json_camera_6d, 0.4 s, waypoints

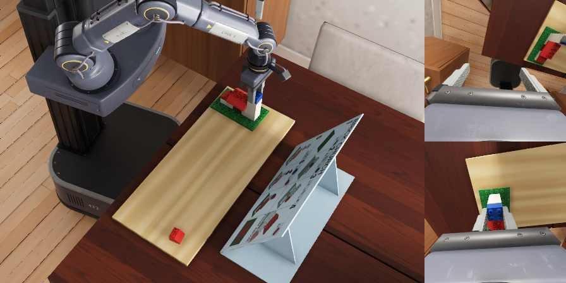R 127 -137 1690, -2 60 80, -59 64 -49, 31. L 160 -420 1735, -3 59 81, -36 74 -56, 110. Base. Camera 1391, 3 -59 -81
{"right": {"position": [0.127, -0.137, 1.690], "rotation": [0.808, 0.480, -0.341, -0.588, 0.640, -0.494], "gripper": 0.031}, "left": {"position": [0.160, -0.420, 1.735], "rotation": [0.931, 0.309, -0.194, -0.364, 0.745, -0.560], "gripper": 0.110}, "base": [0.000, 0.000, 0.000]}

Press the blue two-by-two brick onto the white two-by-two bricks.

{"right": {"position": [0.126, -0.132, 1.695], "rotation": [0.809, 0.480, -0.340, -0.588, 0.640, -0.495], "gripper": 0.000}, "left": {"position": [0.160, -0.421, 1.735], "rotation": [0.931, 0.309, -0.194, -0.364, 0.745, -0.559], "gripper": 0.110}, "base": [0.000, 0.000, 0.000]}
